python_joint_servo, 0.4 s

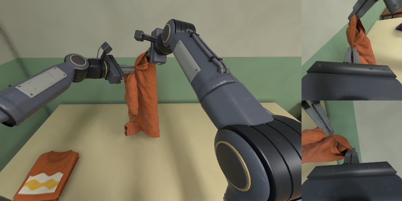R joints 122 -34 129 54 19 45 -88, 633 7 540, 82 36 -44, 50 -8 86, 2. L joints 9 18 27 77 25 34 -85, 613 87 478, 68 -67 -29, -71 -52 -47, 4. Torso joints 476. Base. Head 0 36. Camera 61 1 707, 81 0 -58, 0 -100 0
right.servo_j([2.121, -0.593, 2.259, 0.936, 0.329, 0.783, -1.530])
right.gripper.move(0.002)
left.servo_j([0.156, 0.307, 0.472, 1.337, 0.429, 0.594, -1.477])
left.gripper.move(0.004)
torso.move(0.476)
base.move(0.000, 0.000, 0.000)
head.move(-0.002, 0.620)

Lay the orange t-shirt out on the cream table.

right.servo_j([2.098, -0.657, 2.128, 0.843, 0.410, 0.896, -1.677])
right.gripper.move(0.000)
left.servo_j([0.227, 0.339, 0.536, 1.384, 0.628, 0.561, -1.440])
left.gripper.move(0.005)
